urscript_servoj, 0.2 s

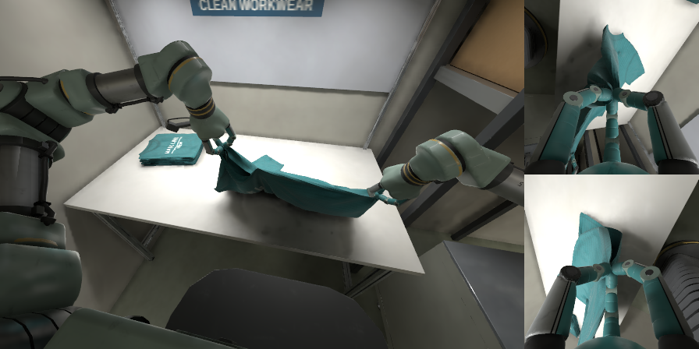R joints 81 56 -76 119 -144 106 46, 502 -276 265, 38 0 -92, -88 31 -36, 2, tips 0 -9 143, 8 4 143, -7 4 143. L joints 107 47 -88 115 -130 110 82, 501 219 380, 38 0 -92, 59 77 25, 1, tips 0 9 143, 7 -4 142, -7 -3 142. Torso joints 443. Base. Camera 90 15 684, 71 14 -69, 19 -98 0
servoj([1.4190, 0.9851, -1.3276, 2.0765, -2.5077, 1.8450, 0.7966]) # right
rq_move(252) # right
set_thumb([0.000, -0.009, 0.143]) # right
set_index([0.008, 0.004, 0.143]) # right
set_middle([-0.007, 0.004, 0.143]) # right
servoj([1.8624, 0.8261, -1.5298, 2.0146, -2.2630, 1.9190, 1.4397]) # left
rq_move(253) # left
set_thumb([0.000, 0.009, 0.143]) # left
set_index([0.007, -0.004, 0.142]) # left
set_middle([-0.007, -0.003, 0.142]) # left
set_torso([0.443])
set_base([0.000, 0.000, 0.0000])

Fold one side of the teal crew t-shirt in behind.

servoj([1.4198, 0.9872, -1.3276, 2.0824, -2.5084, 1.8474, 0.7983]) # right
rq_move(212) # right
set_thumb([0.000, 0.012, 0.128]) # right
set_index([-0.020, -0.012, 0.118]) # right
set_middle([0.021, -0.012, 0.118]) # right
servoj([1.8638, 0.8275, -1.5285, 2.0194, -2.2614, 1.9216, 1.4419]) # left
rq_move(215) # left
set_thumb([0.000, -0.012, 0.128]) # left
set_index([-0.019, 0.012, 0.118]) # left
set_middle([0.020, 0.012, 0.118]) # left
set_base([0.001, 0.000, -0.0001])
